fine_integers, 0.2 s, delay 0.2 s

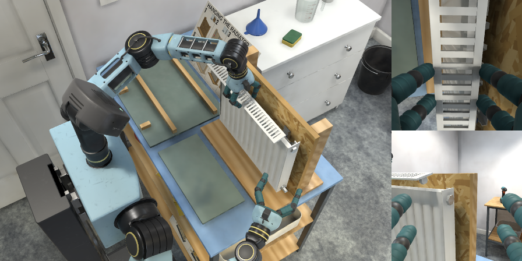R 486 -253 355, 85 49 20, 50 -87 0, 89, tips 19 -52 132, 19 53 131, -19 52 132, -19 -53 131. L 566 66 403, 24 1 -97, 97 0 24, 41, tips 19 29 131, 19 -29 131, -19 -29 131, -19 29 131. Base. Camera -5 -632 1415, 29 52 -80, 86 -51 -2
48625,-25278,35465,-17071,-4536,-20879,8907,1889,-5250,13151,1857,5277,13130,-1857,5248,13153,-1857,-5273,13130,56610,6559,40301,20983,21005,2621,4144,1859,2879,13113,1857,-2885,13121,-1857,-2915,13122,-1857,2861,13104,0,0,0

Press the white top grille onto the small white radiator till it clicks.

48617,-25254,35478,-17068,-4576,-20873,8892,1886,-5263,13150,1857,5262,13123,-1857,5274,13150,-1857,-5265,13128,60564,3665,39814,21188,21232,2089,2648,1852,2317,13015,1857,-1845,12925,-1857,-1933,12939,-1857,1880,12912,8,-13,0
